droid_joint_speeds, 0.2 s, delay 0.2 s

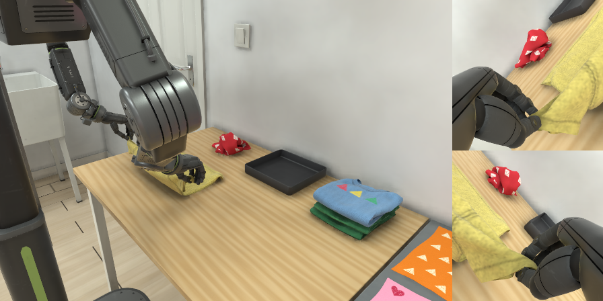R joints 2 47 -75 104 -52 -45 99, 302 -144 854, 26 8 -96, 92 28 27, 0, tips 15 40 101, 19 50 105, 3 48 104, -11 44 103, -23 46 92. L joints 38 61 -121 98 -66 -49 139, 303 276 855, 26 -10 -96, -90 33 -28, 0, tips 16 -39 101, 17 -52 106, 3 -47 104, -11 -43 102, -24 -45 92. Torso joints 942. Base. Camera -124 -814 1311, 58 70 -42, 77 -64 -1

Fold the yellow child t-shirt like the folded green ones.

[-0.07, -0.07, -0.10, -0.15, -0.08, -0.05, 0.09, 1.00, 0.000, 0.000, 0.000, 0.000, 0.000, 0.000, 0.000, 0.000, 0.000, 0.000, 0.000, 0.000, 0.000, 0.000, 0.000, -0.27, -0.09, 0.09, -0.15, -0.07, -0.07, 0.03, 1.00, 0.000, 0.000, 0.000, 0.000, 0.000, 0.000, 0.000, 0.000, 0.000, 0.000, 0.000, 0.000, 0.000, 0.000, 0.000, 0.002, 0.000, 0.000, 0.00]
